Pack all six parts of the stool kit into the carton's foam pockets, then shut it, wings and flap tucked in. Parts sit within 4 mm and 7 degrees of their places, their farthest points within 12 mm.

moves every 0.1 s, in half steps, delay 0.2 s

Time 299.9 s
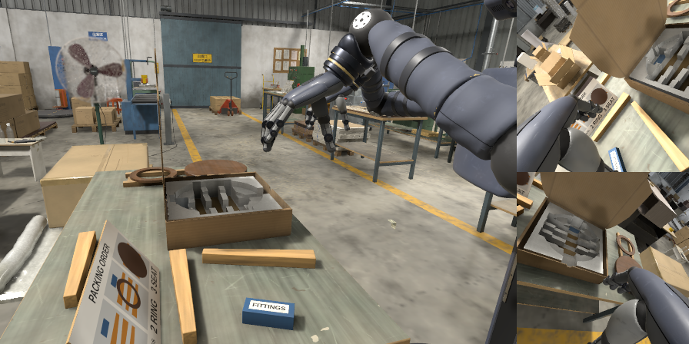C517 R556539506500600500400500509096t515488623i521606624m504606625r487607622l472604602e617526567 L520531399500600500600500491096t515512623i521394624m504394625r487393622l472396602e574518330

hold
B504500495
B513500483
B526499467
R493504505 L491504505 B538498452
B547498441
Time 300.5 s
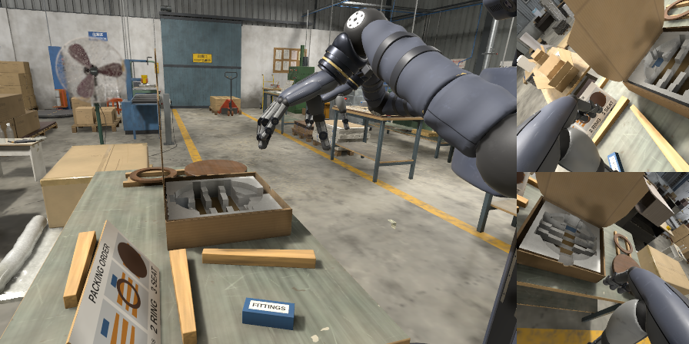C517 R555538511499600500401499514096t515488623i521606624m504606625r487607622l472604602e618526570 L514531406499600500599501487096t515512623i521394624m504394625r487393622l472396602e564518335

R496504506 L495504508 B552497435
L500500504 B554497432
B552497434
B547497440
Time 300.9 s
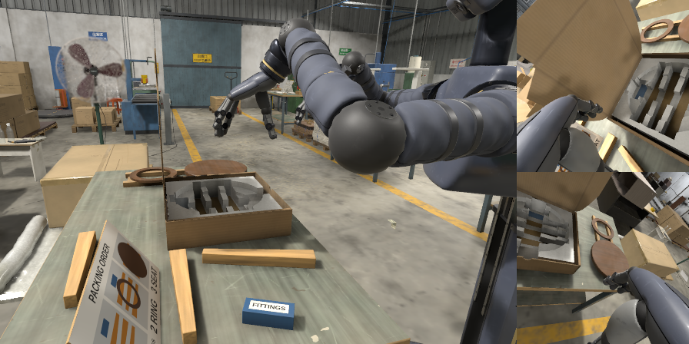C517 R550539532500600500405500530096t515488623i521606624m504606625r487607622l472604602e622526578 L491532436500600500595500470096t515512623i521394624m504394625r487393622l472396602e535518353

B539498449
B529499465
L506496493 B517499481
R504496492
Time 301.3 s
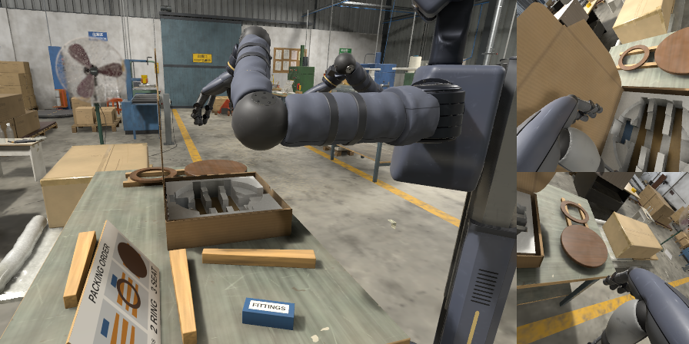C517 R549539553500600500411500546096t515488623i521606624m504606625r487607622l472604602e629526586 L474532469500600500589500454096t515512623i521394624m504394625r487393622l472396602e502518382

L505496490
hold
hold
R497502503
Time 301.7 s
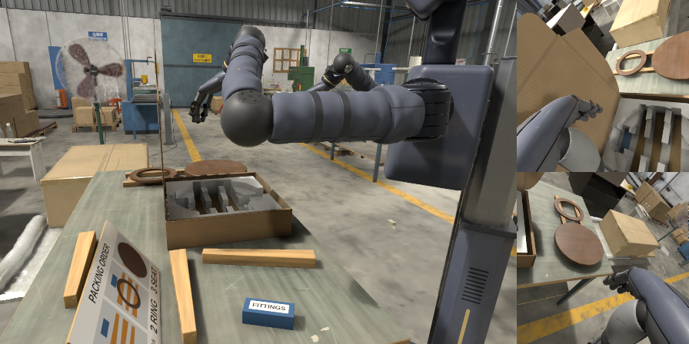C517 R549539555500600500412500547096t515488623i521606624m504606625r487607622l472604602e629526588 L473531471500600500588500453096t515512623i521394624m504394625r487393622l472396602e496518387

hold
hold
hold
hold
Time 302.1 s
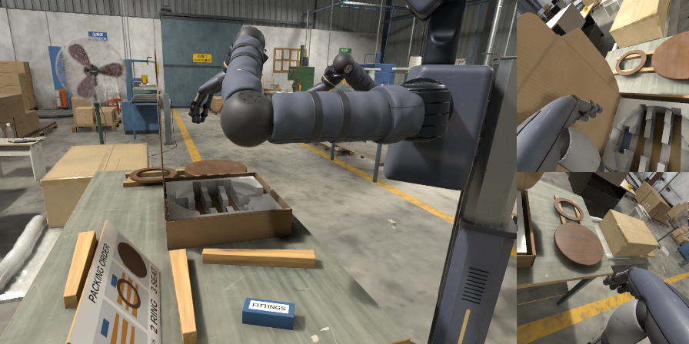C517 R549539556500600500412500547096t515488623i521606624m504606625r487607622l472604602e629526588 L473531472500600500588500453096t515512623i521394624m504394625r487393622l472396602e496518387

Li501500500r500507501l500501501
Li502500500m501500500r500533498l502518507
Lm502500500r501561474l505549500
Li502500500r502555453l507562474
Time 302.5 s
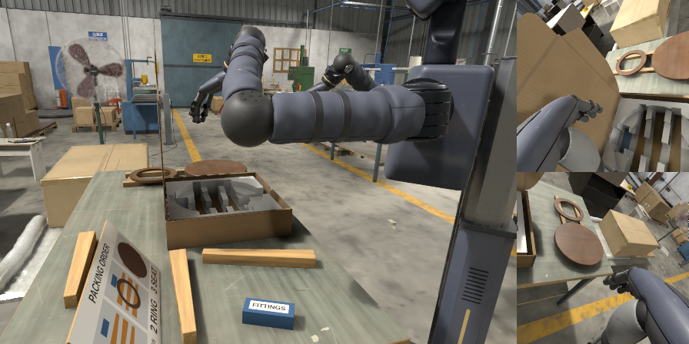C517 R549539555500600500412500547096t515488623i521606624m504606625r487607622l472604602e629526588 L473531472500600500588500453096t515512623i522395624m504394625r488398622l472397603e496518387

Lr500530450l504543454
Ll501515461
Lr501501489l500501482
Lr501500496
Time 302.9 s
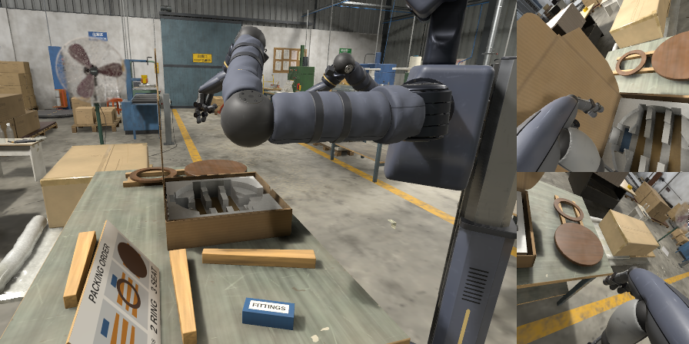C517 R549539555500600500412500547096t515488623i521606624m504606625r487607622l472604602e629526588 L473531472500600500588500453096t515512623i524395624m506394625r489460570l478461567e496518387

L504500492500504500500t500493501i500510501m500508500l501500496
L511498477499510498500t500488501i500515501m500512500
L518496461499520498500t500487501i500513500m500512500
L524494450499528498500t500487500i500511500m500512500
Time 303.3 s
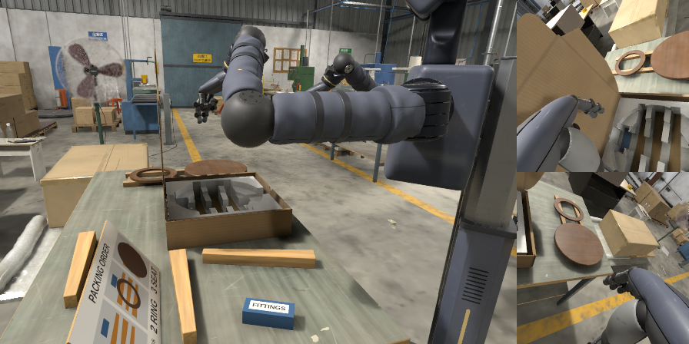C517 R549539556500600500412500547096t515488623i521606624m504606625r487607622l472604602e629526588 L474531471500600500587500451094t515508624i524401625m506398625r490460566l478461561e496518386

L527494447497534497500t500487500i500512500m500512500
L524494450497538497500t500487500i500506500m500512500
L522494456497538497500t500495500i500505500m500505500
L519494459497536497500t500496500i500503500m500505500
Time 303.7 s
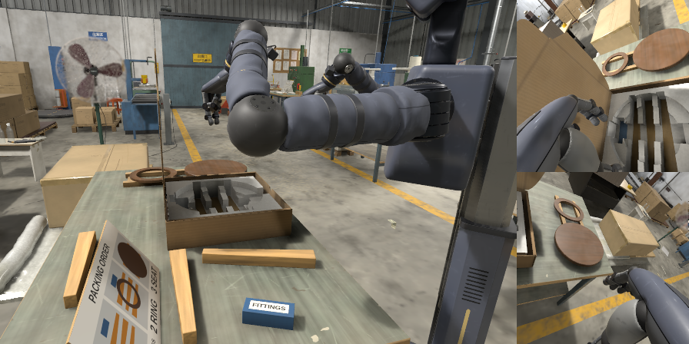C517 R549539555500600500412500547096t515488623i521606624m504606625r487607622l472604602e629526588 L479530459502600498571497430057t515490624i524418625m506416625r490460566l479461560e501519372

L518494461496536495500t500499500i500502500m500501500
L518494463496538495500t500489499i499506500m500506499r500500498l500500498
L515494465497538497500t500499500i500501500m500501500r499500500l501500500
L511496466497536499500t501490499i500506499m500506499r500500499l500500499
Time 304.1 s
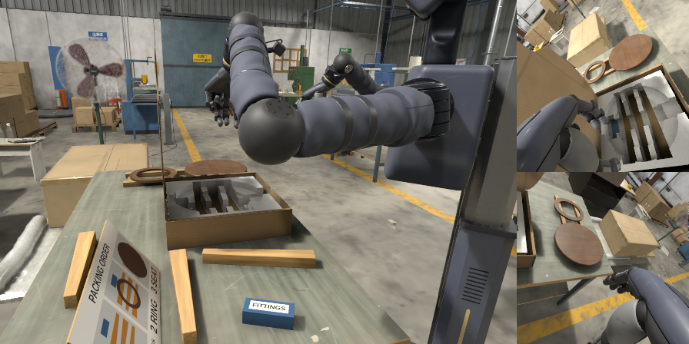C517 R549539555500600500412500547096t515488623i521606624m504606625r487607622l472604602e629526588 L483529451503600495552494415051t515486624i524421625m506420625r490460566l479461560e504519366

L509498467496536500500t500504500i500498500m500499500r500500501l500500501
L506498466495538498500i500498500
L504500464495538498500
L499506464496538500500
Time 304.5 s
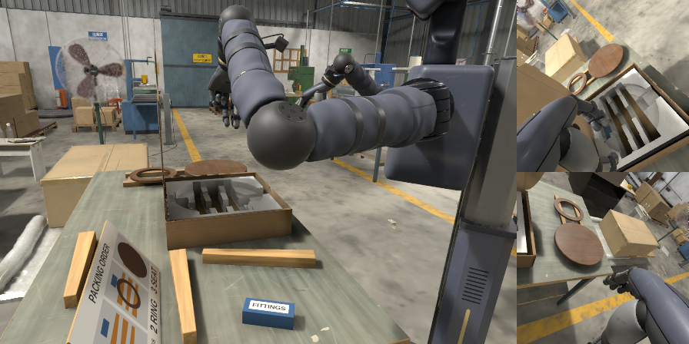C517 R549539555500600500412500547096t515488623i521606624m504606625r487607622l472604602e629526588 L486528443502600491523491403045t515483624i523423625m506422625r490460566l478461559e508520360

L494510462496536500500
L490514457496536500500
L487520454496538500500
L482526451496538500500
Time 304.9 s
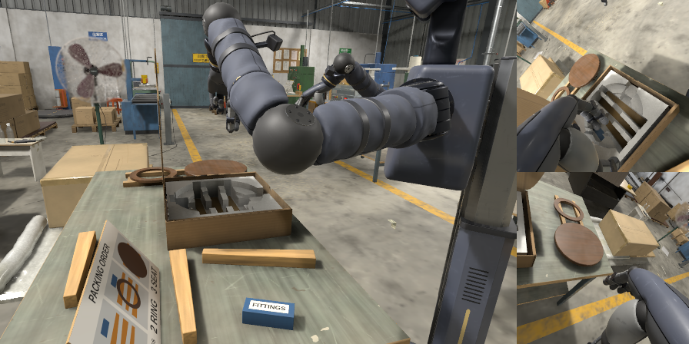C517 R549539555500600500412500547096t515488623i521606624m504606625r487607622l472604602e629526588 L484530434499599488495488401048t515485624i524422625m506421625r490460566l478461560e510521357

L478532448496538500500
L477538445494538502500e513502484
L475542443494536502500e513502484
L474546441496536501500e510500488
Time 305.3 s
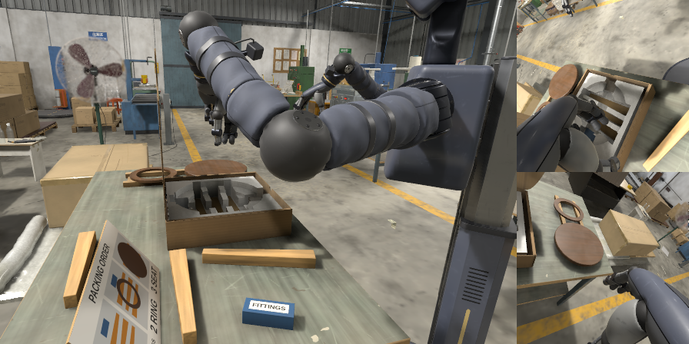C517 R549539555500600500412500547096t515488623i521606624m504606625r487607622l472604602e629526588 L480537423495599485467484407048t515485624i524422625m506421625r490460566l478461560e513522354

L474550441496538501500
L475552443497538503500
L477554445497536503500
L478554446497534503500
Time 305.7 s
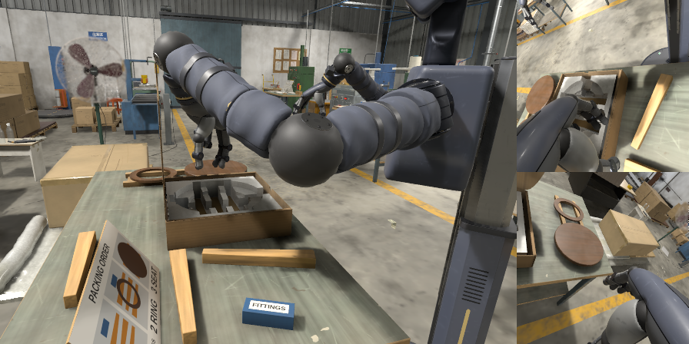C517 R549539555500600500412500547096t515488623i521606624m504606625r487607622l472604602e629526588 L475546412490598485446482418048t515485624i524422625m506421625r490460566l478461560e515522351

L478558448495534504500
L478564448495536504500
L480570448497538503500
L482574451497538503500
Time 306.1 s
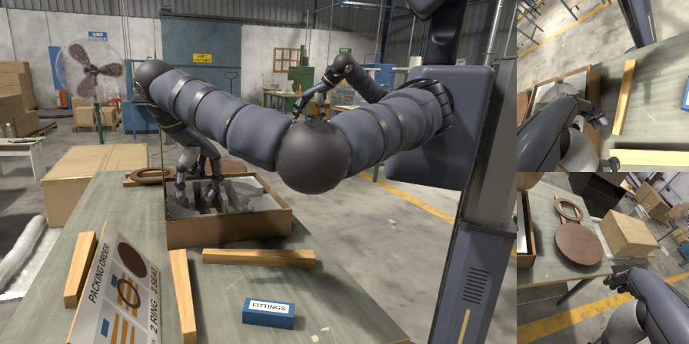C517 R549539555500600500412500547096t515488623i521606624m504606625r487607622l472604602e629526588 L469559400484598486427479435048t515485624i524422625m506421625r490460566l478461560e517524349

L484580457498536505500
L489586464498536505500
L492582473499532503500
L495566487499522503500
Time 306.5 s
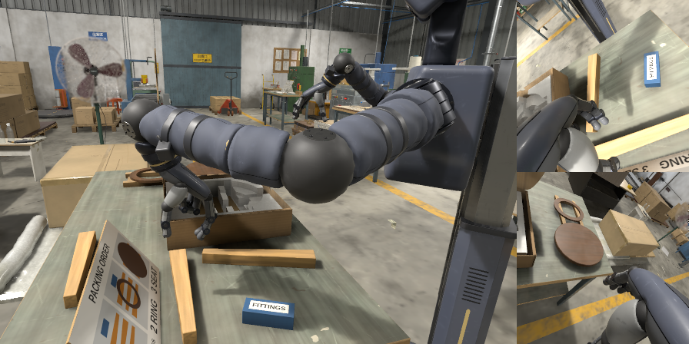C517 R549539555500600500412500547096t515488623i521606624m504606625r487607622l472604602e629526588 L465576390478597489413476458048t515485624i524422625m506421625r490460566l478461560e518527349

L499544496499512503500
hold
hold
hold
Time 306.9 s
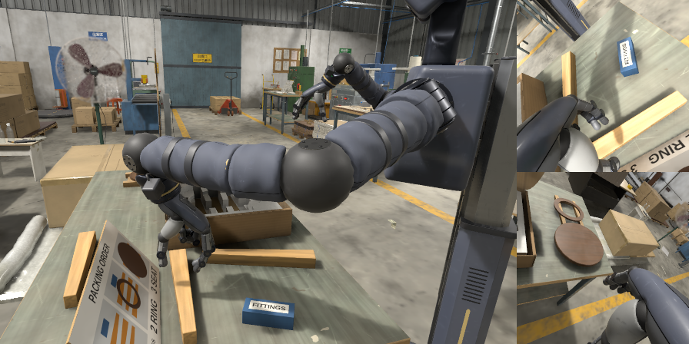C517 R549539555500600500412500547096t515488623i521606624m504606625r487607622l472604602e629526588 L464588387475597492408474471048t515485624i524422625m506421625r490460566l478461560e519530349

L500500500
L500506500
L500518500
L498530501
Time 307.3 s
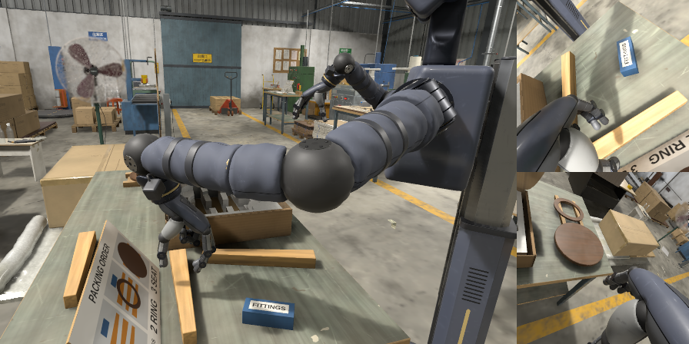C517 R549539555500600500412500547096t515488623i521606624m504606625r487607622l472604602e629526588 L464589387475597492408474471048t515485624i524422625m506421625r490460566l478461560e519530349

L498540501
L500540500
L500534500
L500522500
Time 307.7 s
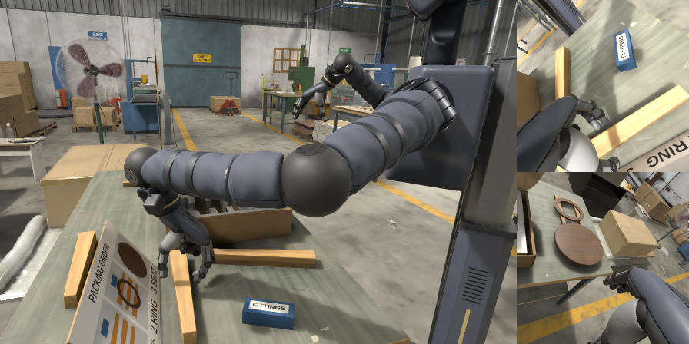C517 R549539555500600500412500547096t515488623i521606624m504606625r487607622l472604602e629526588 L464596387475597492408474471048t515485624i524422625m506421625r490460566l478461560e518533350

L500510500
hold
hold
L500500500t500496500i500503500m500503500
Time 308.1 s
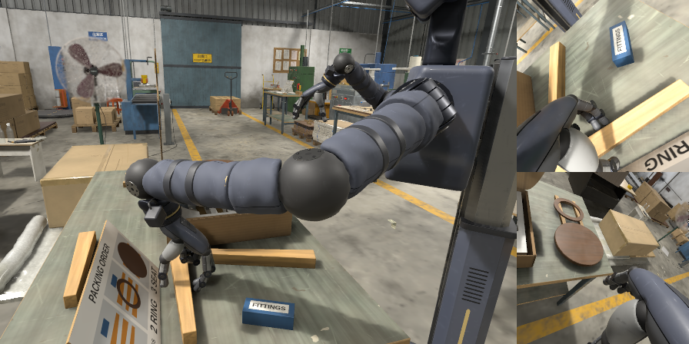C517 R549539555500600500412500547096t515488623i521606624m504606625r487607622l472604602e629526588 L464600387475597492408474471048t515485624i524422625m506421625r490460566l478461560e518534350

Lt500488500i500512500m500511500
Lm500511500
Lt500496500i500504500m500504500
Lt500496499i500500499m500500499r500500499l500500499
L500500500t502483495i499506498m500505497r500500497l501500497
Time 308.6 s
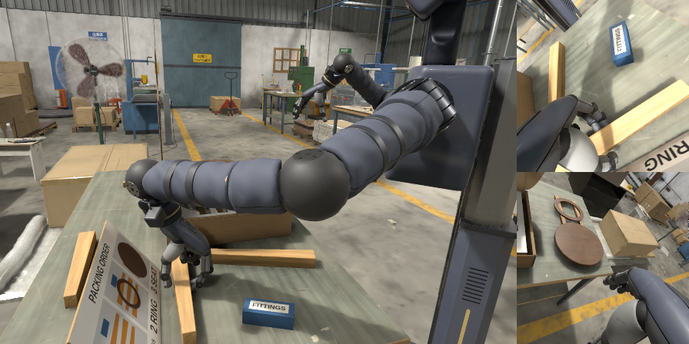C517 R549539555500600500412500547096t515488623i521606624m504606625r487607622l472604602e629526588 L464600387475597492408474471030t515476624i524431626m506430625r490460566l478461560e518534350

Lt503471490i498513496m500511495
Lm500512495r500500497
Lt503472490i498517495m500515495r500500497l501500498
Ll501500498
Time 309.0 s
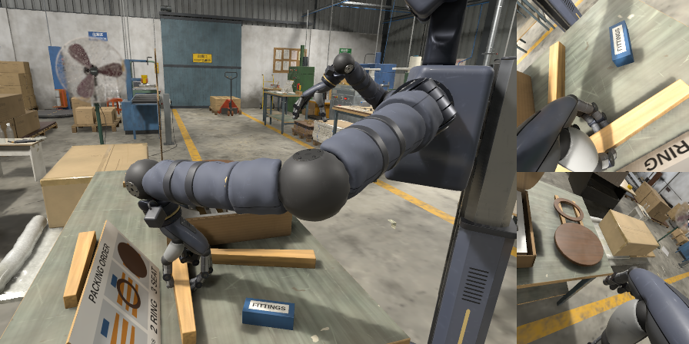C517 R549539555500600500412500547096t515488623i521606624m504606625r487607622l472604602e629526588 L464600387475597492408474471026t515472623i523431625m506430624r490460563l479461557e518534350

Lm499516495r500500497l500500498
Lt503471489m499515495r500500497l500500498
hold
L500498500r500499498l500499498
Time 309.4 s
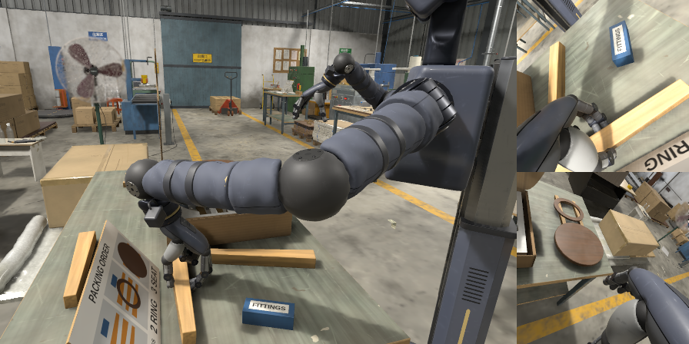C517 R549539555500600500412500547096t515488623i521606624m504606625r487607622l472604602e629526588 L464600387475597492408474471026t515473623i523432625m506432624r490460560l479461555e518534350

L502480499500498500500
L506458498500494500500
L524444491500482500500t502472490i499515496m499514495r499499499l500499499
L549442484500472500500
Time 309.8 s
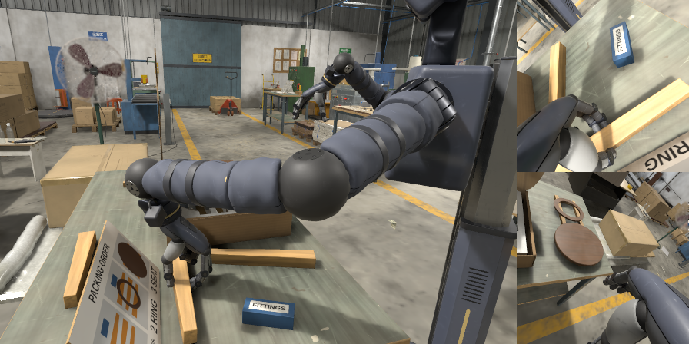C517 R549539555500600500412500547096t515488623i521606624m504606625r487607622l472604602e629526588 L464597387475597492408474470026t515472623i523432625m506432624r491459558l479460552e519532349

L571446478500466500500
L585450477502462499500t502474491m500514495r500499499l500499499
L594454482502462499500t502475491i498514496m500513495
L597454491500462500500t502476492r500499499
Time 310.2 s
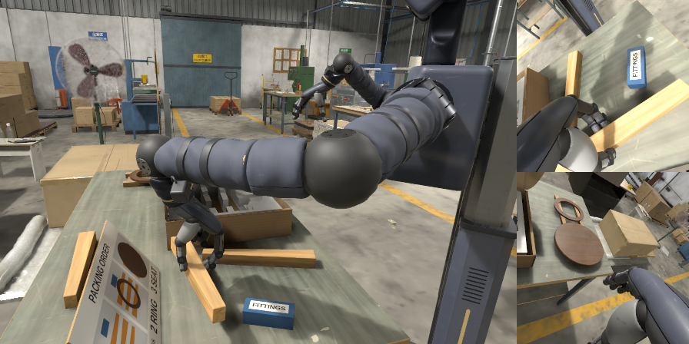C517 R549539555500600500412500547096t515488623i521606624m504606625r487607622l472604602e629526588 L476585383477596486417474452026t515472623i524432625m505431625r490458557l478459552e531519338

L597452508500462500500t502477492e582420467
L592450523502462499500i499513496e575434478
L581448540502462499500
L570448555501462497500
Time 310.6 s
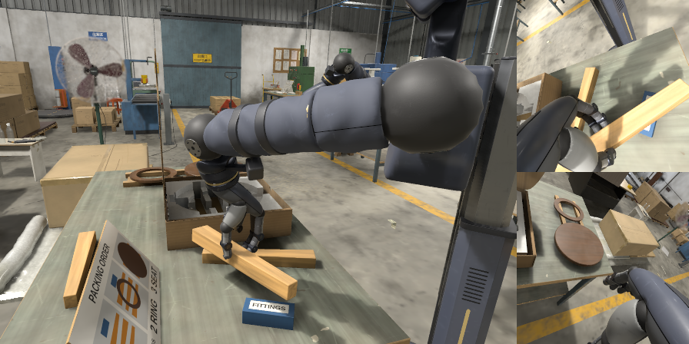C517 R549539555500600500412500547096t515488623i521606624m504606625r487607622l472604602e629526588 L494576382481596481431473432026t515472623i523432625m506431625r490458556l478458551e544504331

L553446572501462497500
L539448586502464499500
L522452594500464500500
L510454596500464500500
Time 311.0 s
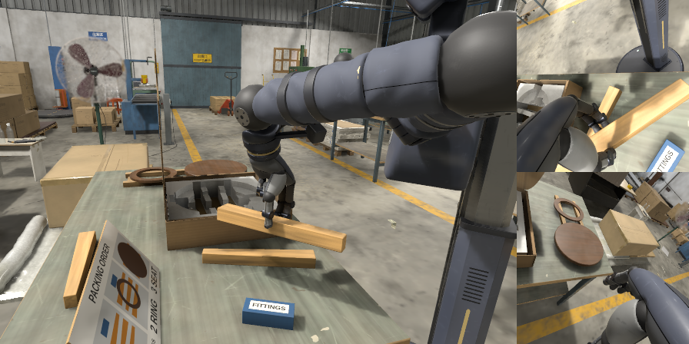C517 R549539555500600500412500547096t515488623i521606624m504606625r487607622l472604602e629526588 L510565393487597477453474416026t515472623i524432625m506431625r490457556l478458551e553496329

L499458599502464499500
L490460600502462499500
L483464598502462499500e376622579
L478470596500462500500e381604600
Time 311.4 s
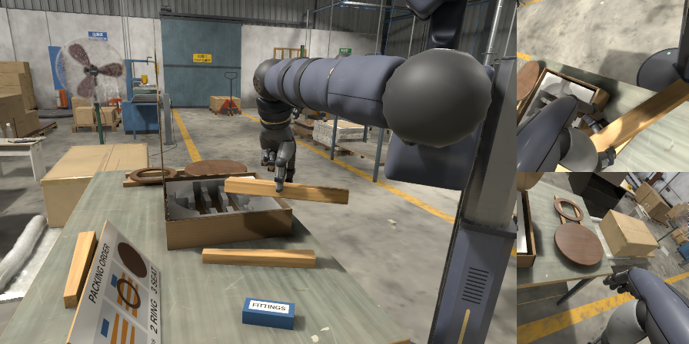C517 R549539555500600500412500547096t515488623i521606624m504606625r487607622l472604602e629526588 L513554417494597474480474406026t515472623i524432625m506431625r490457556l478458551e533514336

L477474592500462500500
L475478586500460500500
L474482578500462500500
L474488572500462500500
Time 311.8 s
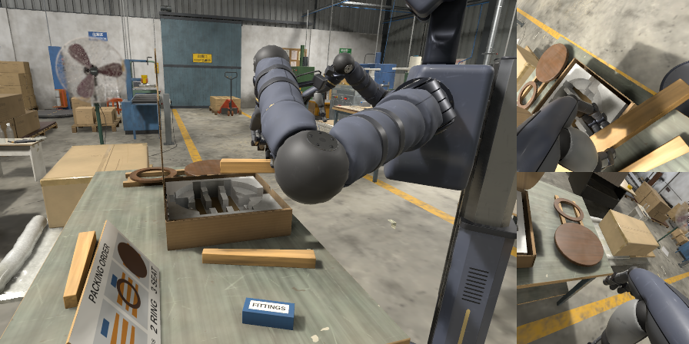C517 R549539555500600500412500547096t515488623i521606624m504606625r487607622l472604602e629526588 L508548437502597474508474404026t515472623i524432625m506431625r490457556l478458551e511531358

L473492564500462500500
L473494559500462500500
L472498555501462502500e475484548
L474500550501464502500e480478537
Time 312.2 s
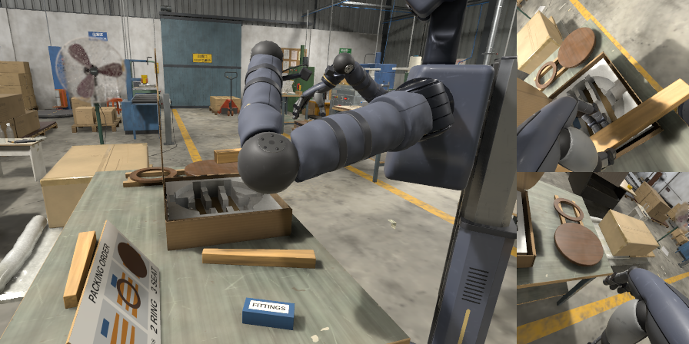C517 R549539555500600500412500547096t515488623i521606624m504606625r487607622l472604602e629526588 L502545452510596475535473410026t515472623i524432625m506431625r490457556l478458551e502532375

L474502546503464501500e484488542
L476506543502462499500e485486535
L475510537500462500500e488478530
L478510534501464502500e490486529
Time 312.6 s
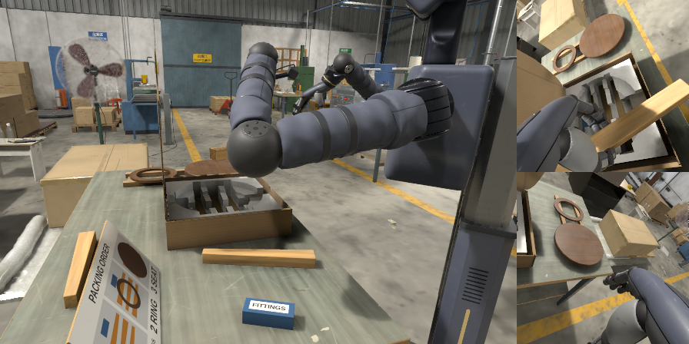C517 R549539555500600500412500547096t515488623i521606624m504606625r487607622l472604602e629526588 L497546463516597479559474423026t515472623i524432625m506431625r490457556l478458551e498529384

L481512530501464502500
L480514527500462500500e493494526
L481518524500462500500e494484524
L482522522501462502500e495492521
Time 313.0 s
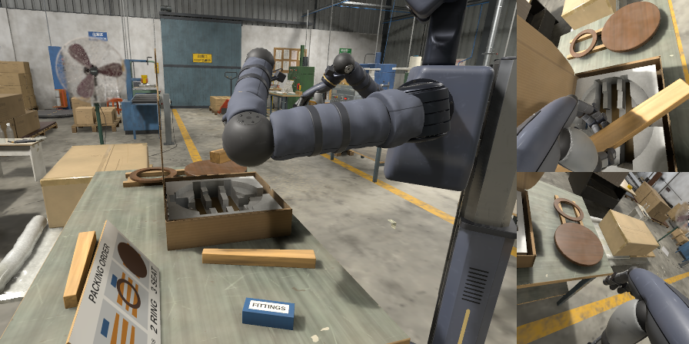C517 R549539555500600500412500547096t515488623i521606624m504606625r487607622l472604602e629526588 L492549471521597484578474443026t515472623i524432625m506431625r490457556l478458551e496526390

L483524517501464502500e496504525
L487526516500464500500e496496518
L488528513500462500500e496488518
L487530511500462500500e497494514
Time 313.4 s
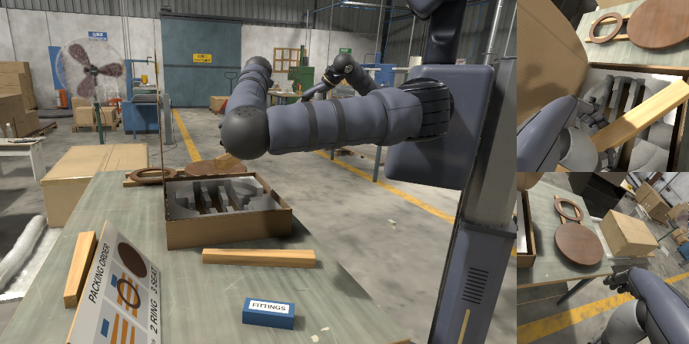C517 R549539555500600500412500547096t515488623i521606624m504606625r487607622l472604602e629526588 L488554475524597491591474467026t515472623i524432625m506431625r490457556l478458551e495525395

L488536509500462500500e498504518
L491540505500464500500e499500513
L493544503500464500500e499502515
L494548502501462502500e500514513
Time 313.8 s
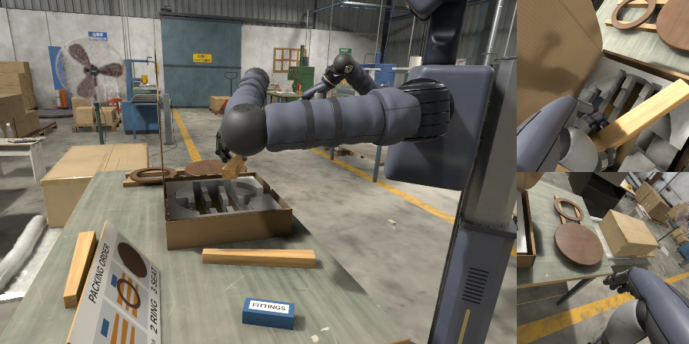C517 R549539555500600500412500547096t515488623i521606624m504606625r487607622l472604602e629526588 L486560478526597498596474491026t515472623i524432625m506431625r490457556l478458551e494525398

L496554501500464500500
L497556499500468500500
L499552498500478500500t503477492i498514496r500499500
L499542498498488501500
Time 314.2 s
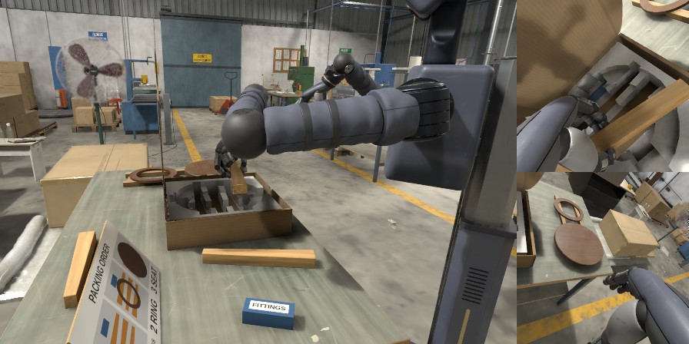C517 R549539555500600500412500547096t515488623i521606624m504606625r487607622l472604602e629526588 L485571479526597505595474517026t515472623i524432625m506431625r490457556l478458551e495528400

L500524500
hold
hold
hold
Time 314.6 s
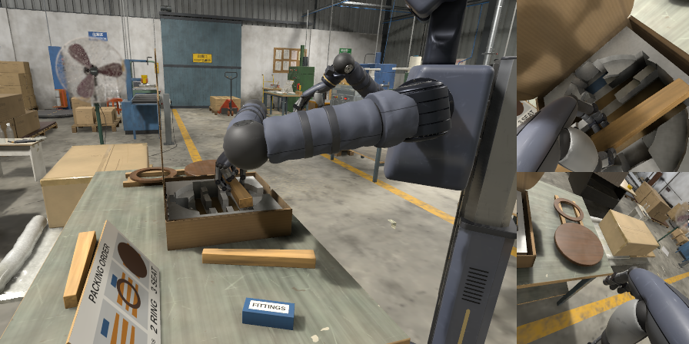C517 R549539555500600500412500547096t515488623i521606624m504606625r487607622l472604602e629526588 L484580479525597507592474528026t515472623i524432625m506431625r490457556l478458551e495533402

hold
L502498499
L503498501500500504500
L505498502498500507500
L506500504496502508500
L503500503496502508500
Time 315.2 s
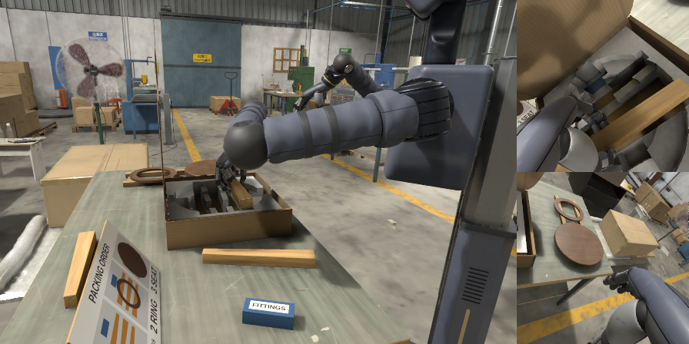C517 R549539555500600500412500547096t515488623i521606624m504606625r487607622l472604602e629526588 L485580479523597507593476528026t515472623i524432625m506431625r490457556l478458551e495533402

L503504501
L502508499
L502510499
L500508500
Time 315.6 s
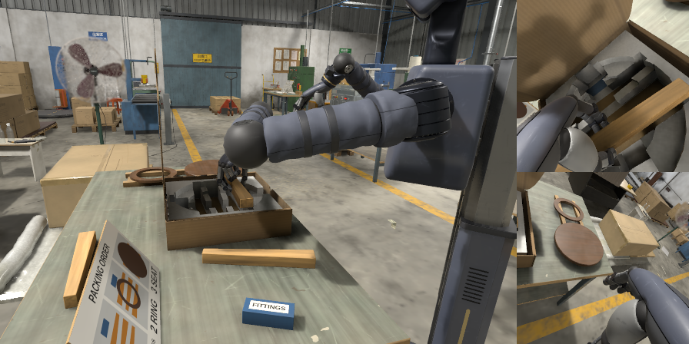C517 R549539556500600500412500547096t515488623i521606624m504606625r487607622l472604602e629526588 L485581480519598505594481528026t515472623i524432625m506431625r490457556l478458551e495533403

L500508500
L500508500
L500506500
hold
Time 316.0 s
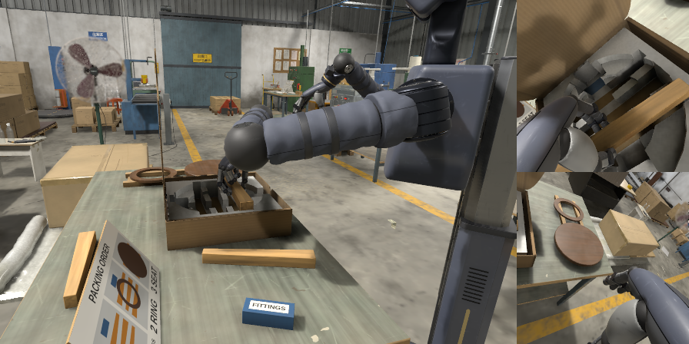C517 R549539555500600500412500547096t515488623i521606624m504606625r487607622l472604602e629526588 L485583480519598505594480527026t515472623i524432625m506431625r490457556l478458551e496534403

Lt502477493m500514494
hold
L499502498
L499520498
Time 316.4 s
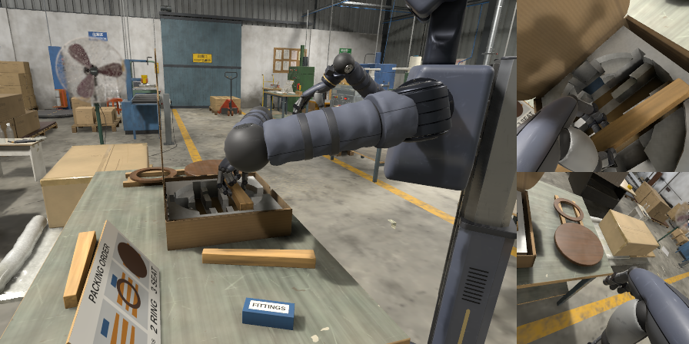C517 R549539555500600500412500547096t515488623i521606624m504606625r487607622l472604602e629526588 L485584480519598505594480528026t515473624i524432625m506431625r490457556l478458551e496534403

L499540498
L500546500e504514499
L500540500501502502500i499512497m499512495
L503532501t502477493
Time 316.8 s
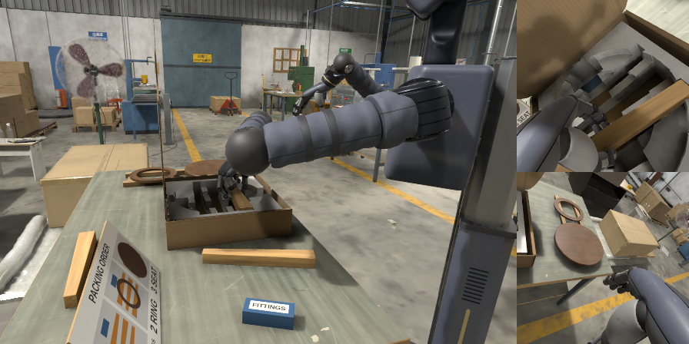C517 R549539555500600500412500547096t515488623i521606624m504606625r487607622l472604602e629526588 L485588479519598505594480528026t515473624i524432625m507432624r490457556l478458551e496536403

L502526499
L500514500
Lt501478493
hold
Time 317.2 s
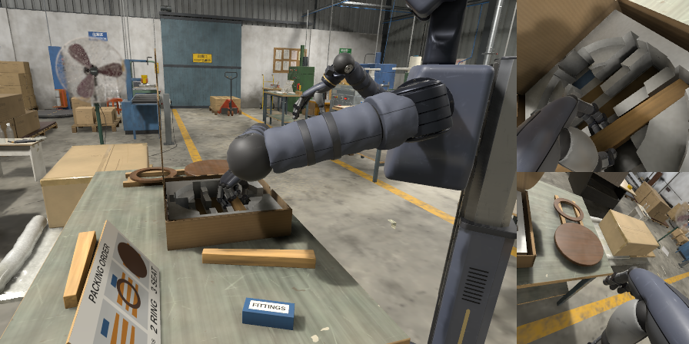C517 R549539555500600500412500547096t515488623i521606624m504606625r487607622l472604602e629526588 L485596479518598505595481527026t515473624i524432625m506432624r490457556l478458551e497539403

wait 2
L500500500t501483496i499509498m500509497
Lt500494499i500503499m500503499
Lt500501500i500499500m500499500
Lt500502500i500498500m500498500
Lt500503500i500497500m500497500
